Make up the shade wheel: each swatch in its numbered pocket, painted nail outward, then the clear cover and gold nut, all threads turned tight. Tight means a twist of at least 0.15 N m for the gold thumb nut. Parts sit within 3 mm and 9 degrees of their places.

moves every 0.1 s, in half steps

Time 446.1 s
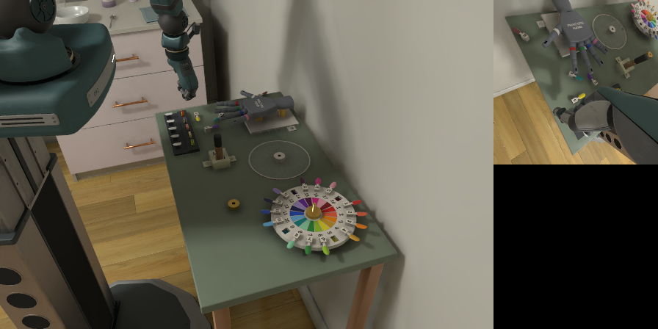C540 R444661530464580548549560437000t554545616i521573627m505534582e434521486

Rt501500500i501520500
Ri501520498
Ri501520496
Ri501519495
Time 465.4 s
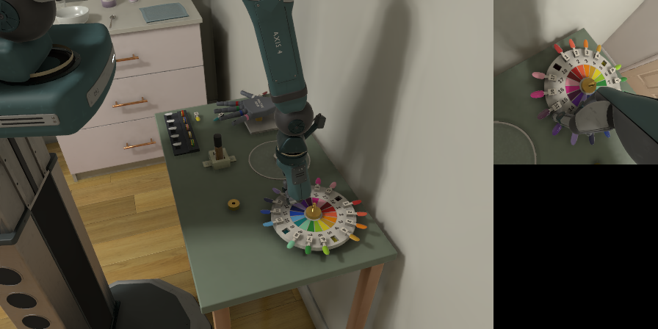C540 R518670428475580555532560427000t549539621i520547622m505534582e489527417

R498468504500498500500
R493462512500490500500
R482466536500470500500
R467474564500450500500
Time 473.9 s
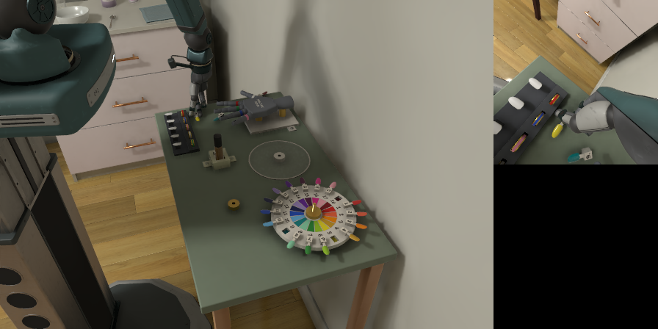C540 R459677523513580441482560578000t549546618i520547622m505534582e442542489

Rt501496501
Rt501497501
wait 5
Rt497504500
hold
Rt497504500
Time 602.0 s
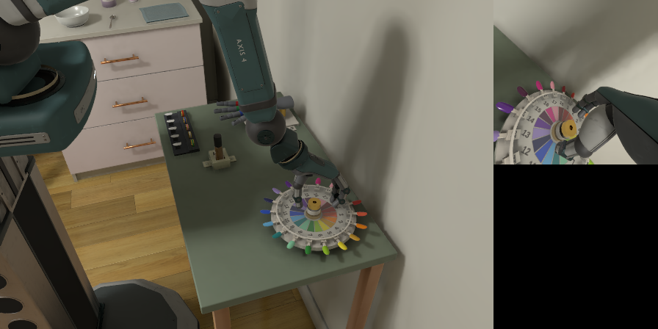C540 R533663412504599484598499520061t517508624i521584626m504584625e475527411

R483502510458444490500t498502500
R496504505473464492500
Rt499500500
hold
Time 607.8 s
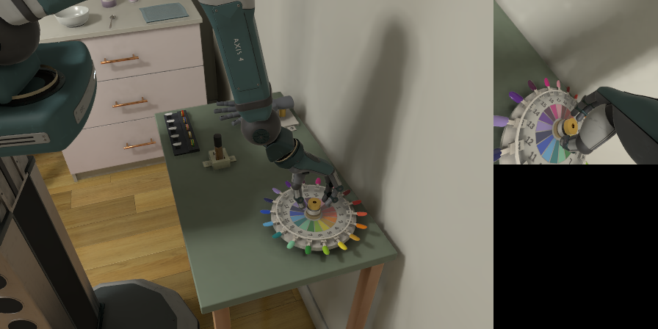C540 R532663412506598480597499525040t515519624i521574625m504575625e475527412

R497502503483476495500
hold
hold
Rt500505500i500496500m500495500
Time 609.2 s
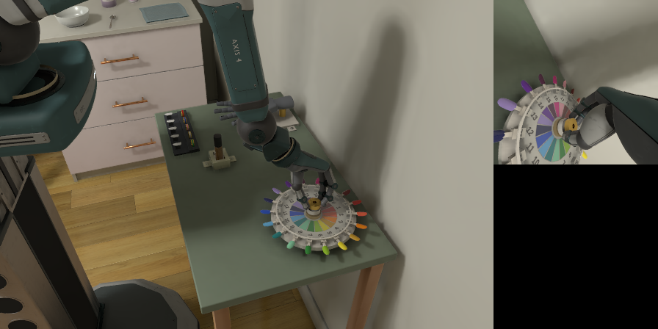C540 R532663412513595470591500541021t515529624i521565626m504564626e475527413

R500500500t503526490i499484494m500490496
R500500500502502501500t503526491i499482494m501489496
R503498499510512502500m501489496
R504498495521526507500t503526490i499483494
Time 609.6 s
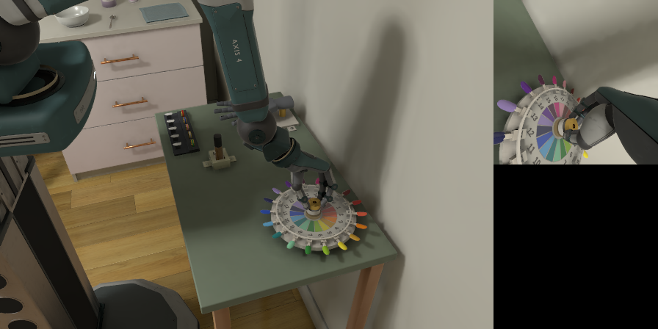C540 R532663412512595471592500539019t515530624i521564625m504564626e475527412

R505498493531542509500
R503498493538552508500t505530488i499482493m501488495
R504498491541558505500t508534486i498480492m501487495
R502498490543560502500t510537483i498478491m500486494
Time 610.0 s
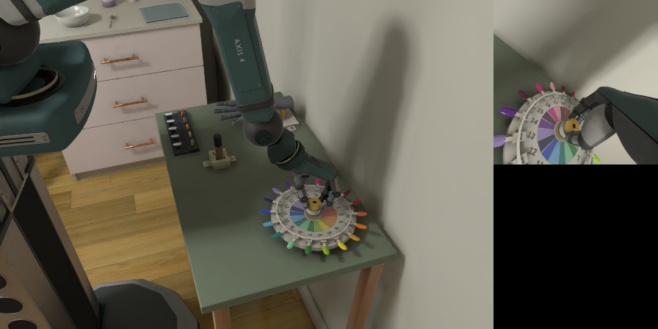C540 R532663412500600496600500503018t509530624i522562625m505563625e475527410

R499498488544562495500t513537483
R497500488541558492500t516537483i499480492m500485494
R497500488527538494500t518537483
hold
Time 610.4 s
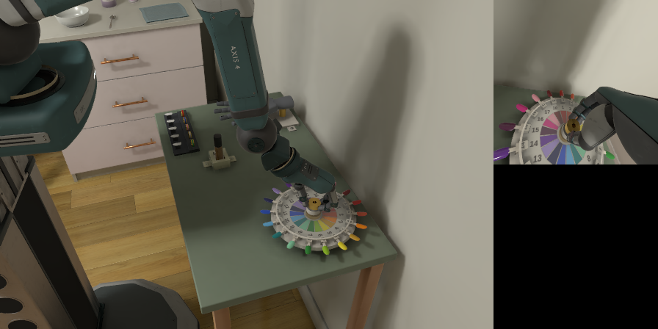C540 R532663412507597521594500466018t509530624i521563625m504563625e475528408

Rt515537483i499478490
hold
Rt511529489i499483493m500490496
Rt503510497i499494498m500497499
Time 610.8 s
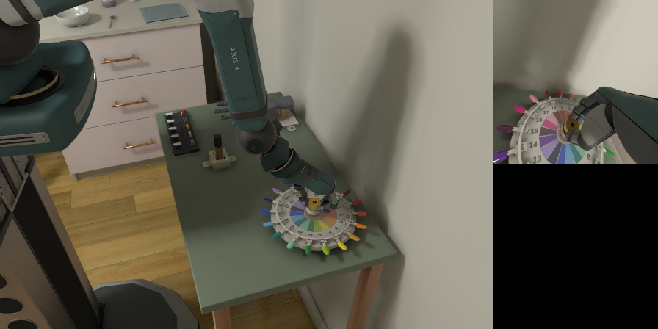C540 R532663411508597522594500465018t511530624i522563625m504563624e475528408

Rt499499500i500501500m500501500
Rt499497500i499503500m500503500
Rt500496500i500505500m500505500
Rt503489500i499512500m500513501
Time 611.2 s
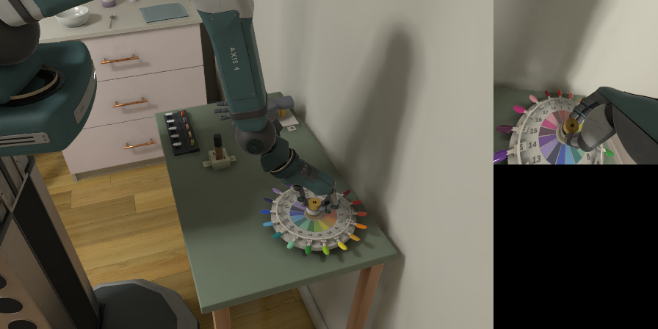C540 R532663411508597522594500465025t510526624i521566626m504566625e475528408

Rt504491500i500510500m500509501
Rt504495500i500505500
hold
Rt502501500
R501500503498498499500
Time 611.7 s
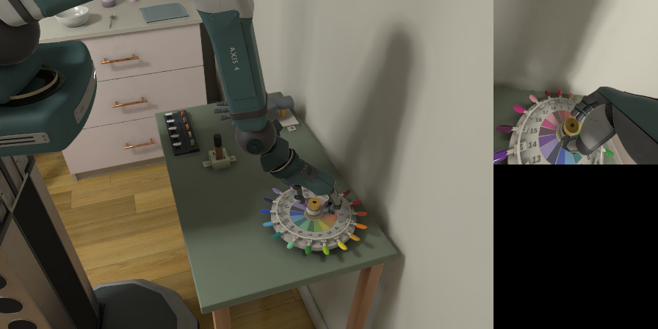C540 R532663411508597522594500465041t514519624i521575626m504575625e475528408

R501500503490488502500
R501500503481474505500
R502498505469456506500
R500500509460444506500
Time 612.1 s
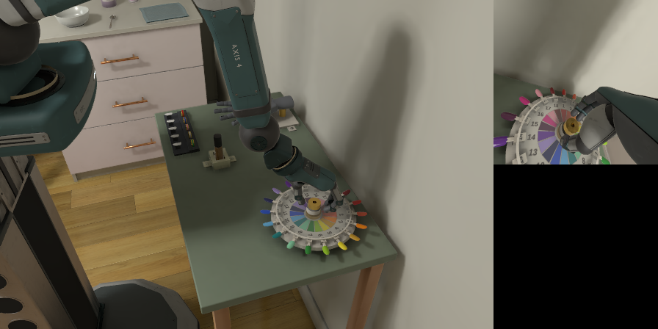C540 R532663411502600510599499483040t515519624i521574626m504575625e475527409

R500500511455436502500
R498500510454434495500
R497502507456440491500
R495502507463452490500
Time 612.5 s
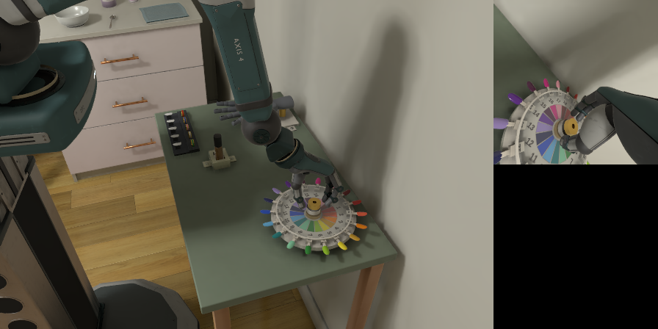C540 R532663412507597478596500529040t515519624i521574626m504575625e475527412

R496502505479472493500
R497500501493490497500
R500500500
hold
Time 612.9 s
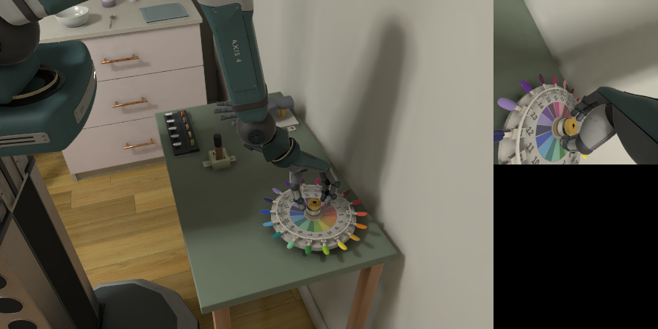C540 R532663412513594470591500540040t515519624i521574626m504575625e475527413

Rt500504500i500494500m500495500
hold
Rt500504500i500494500m500495500
Rt500504500i500494500m500495500
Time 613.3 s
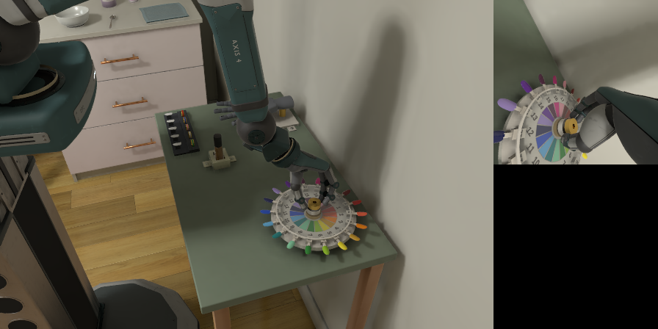C540 R532663412513595470592500540031t515523624i521568626m504569625e475527413

Ri500494500m500495500
Rt500503500i500494500m500495500
Rt500504500m500494500
Rt500504500i500499499m500495500
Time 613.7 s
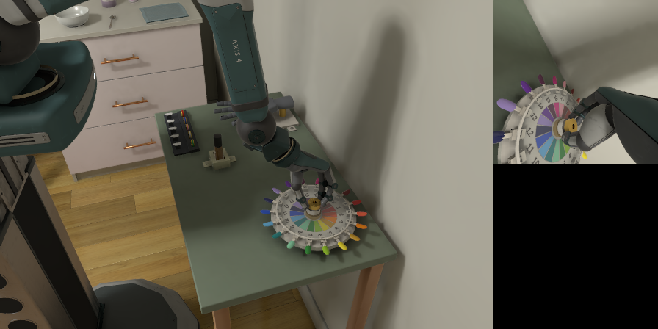C540 R532663412513595470592500540023t515526624i521564626m504563626e475527413

Rt499500500i500497499m500499500
Rt501514496i499488496m500496497
Rt502527491i499479493m500491496
Rt503527491m500491496
R500500500502502501500t502527490i499480492m500490496
R501500498509512504500t502530488i498478491m501489495
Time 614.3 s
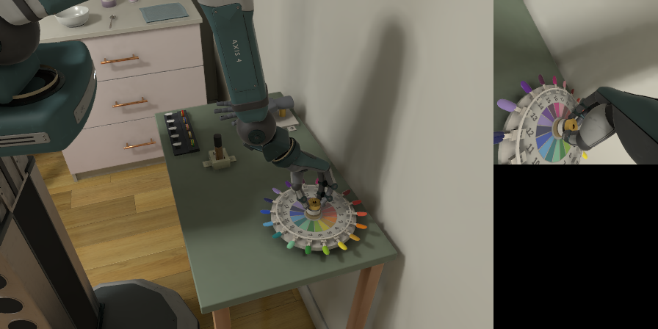C540 R532663412513595471592500540019t516528624i522562626m504562625e475527413

R502498496519526506500t503533486i498476490m501488495
R502498495531540509500t503535484i498474488m501487494
R503498493538552508500t504533486i497477490m500488495
R501498492541558505500t505532487i495479491
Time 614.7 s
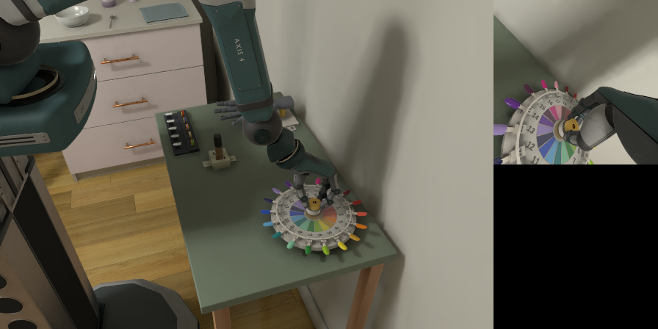C540 R532663412502599489599499514018t512529624i522560625m505563625e475527411

R500498489543560502500t508535484i498476489m500486494
R498500486544562495500
R496500485543558493500t512536484
R495500487527538494500t514536484
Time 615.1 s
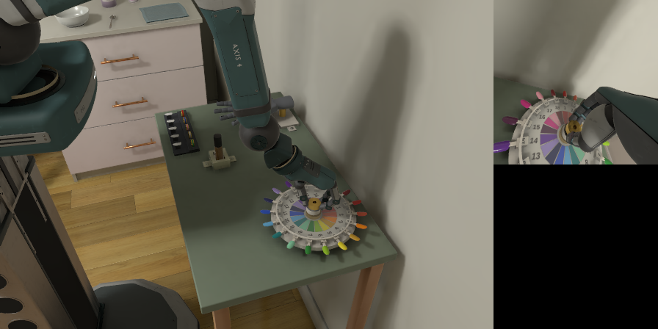C540 R533663413506598518596499472018t507529623i519559625m504564624e475528409

R496500489512516499500
R495500491
Rt517536484
Rt513528491i501483493m500489497
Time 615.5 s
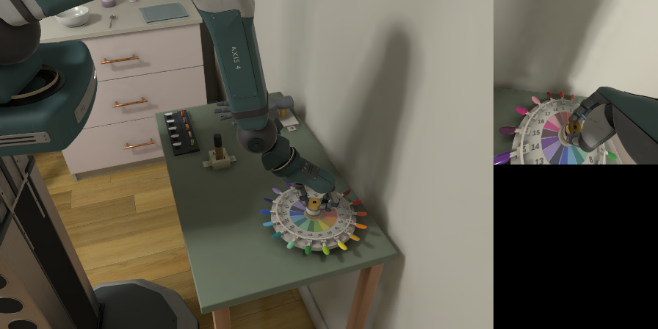C540 R533663413508597522594500466018t507529623i519559625m504564624e475528408

Rt505510498i500494498m500496499
Rt499499500i499501500m500501500
Rt499497500i498503500m500503500
Rt500495500i498504500m500504500
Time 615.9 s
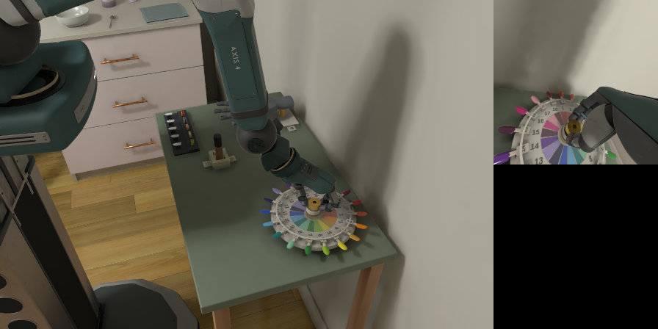C540 R532663412508597522594500465022t507527623i520562626m504566624e475528408

Rt504485500i499518499m500515500
Rt506488500i500520498m500516500
Rt506492501i502515499m500508501
Rt504499501i502504500
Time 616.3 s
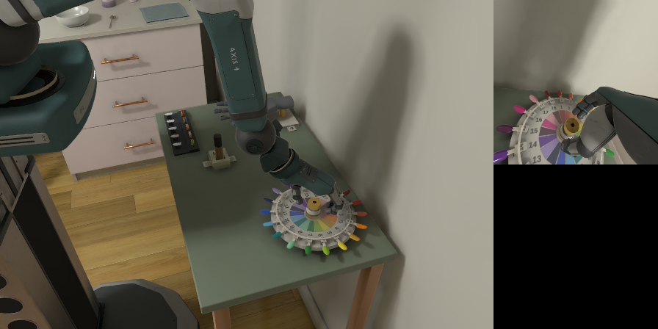C540 R532663411508597522594500465051t512514624i520581624m504581625e475528408

Rt503501501i501498501
Rt502501500
hold
Ri500499500
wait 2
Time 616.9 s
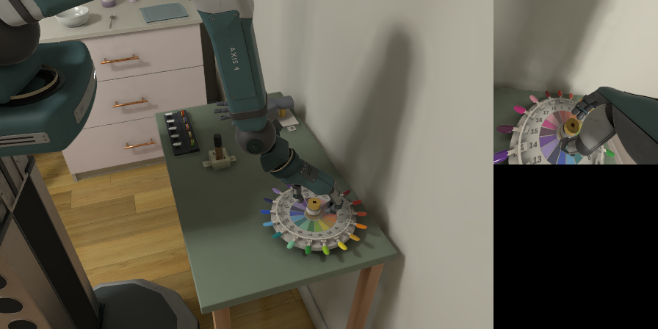C540 R532663411508597522594500465049t515515624i521579625m504579626e475528408

R500492500
R498480499
R493462501497498501500
R483448503496494500500
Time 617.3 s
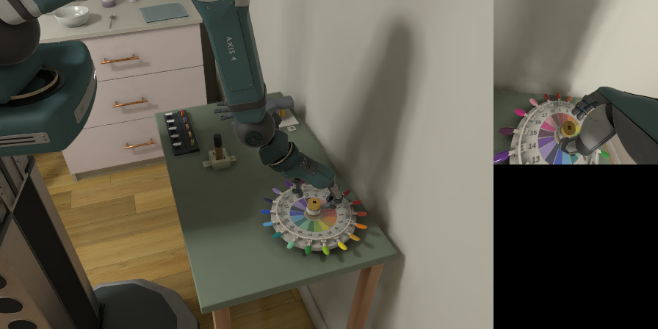C540 R531657412508597521594500466049t515515624i521579625m504579626e473524408

R469432506491488500500
R453422508488482503500
R438420512482474505500
R431426513481470505500
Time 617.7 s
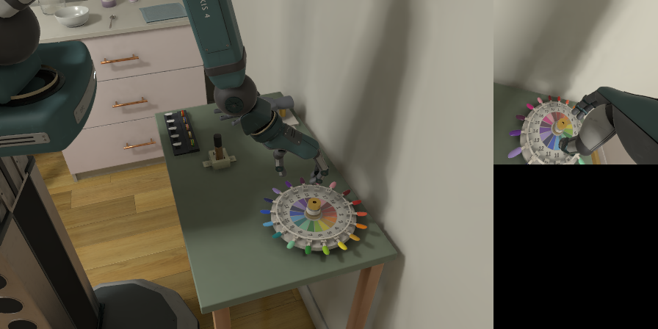C540 R520641413504599512598499481049t515515624i521579625m504579626e463508409

R433438512481472505500
R442452512485476504500
R458468510489482504500
R471480507492488503500
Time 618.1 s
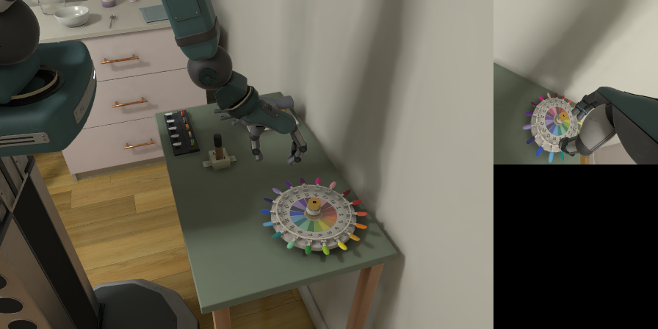C540 R509632415500600502600500496049t515515624i521579625m504579626e452497411

R483490503495492502500
R493494501
R497498501
hold
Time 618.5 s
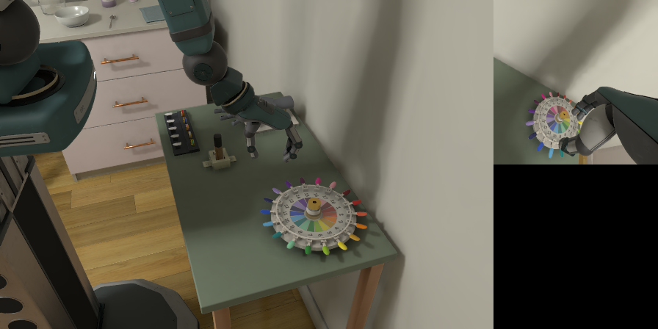C540 R507631415500600500600500499049t515515624i521579625m504579626e449495412

hold
hold
hold
hold
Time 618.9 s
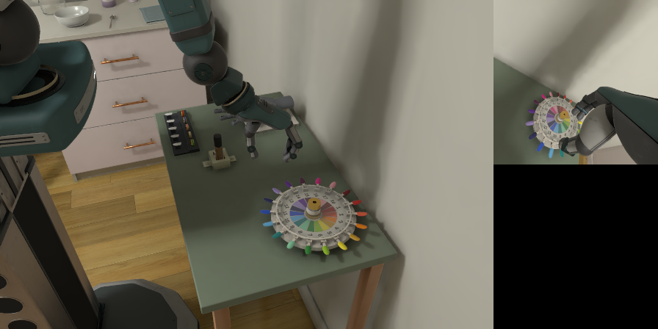C540 R508631415500600500600500499049t515515624i521579625m504579626e449495412

hold
hold
hold
hold
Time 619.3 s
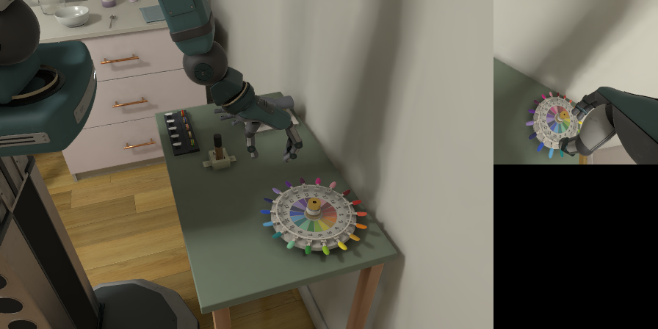C540 R508631415500600500600500499049t515515624i521579625m504579626e449495412

done
